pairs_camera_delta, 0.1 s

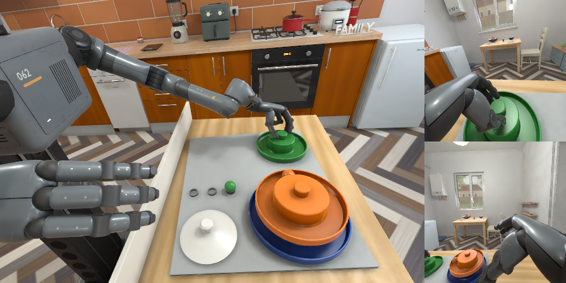R -118 53 259, 61 16 78, 79 -16 -59, 96, tips 17 -13 122, 29 106 123, 6 107 125, -18 107 121. L 254 -34 778, 36 92 18, -89 39 -23, 34, tips 17 -18 124, 26 -70 125, 6 -66 125, -13 -40 67. Camera 531, -10 -80 -59

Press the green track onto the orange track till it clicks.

R: position x=+1 y=+1 z=+0 rotation rx=+0.0 ry=+0.0 rz=+0.0 | L: position x=-1 y=+0 z=-2 rotation rx=-0.2 ry=-0.3 rz=+0.5 grip=-4 thumb thumb_x=+0 thumb_y=-3 thumb_z=+0 index index_x=+0 index_y=+0 index_z=+0 middle middle_x=+0 middle_y=+3 middle_z=+0 ring ring_x=+0 ring_y=+0 ring_z=+1
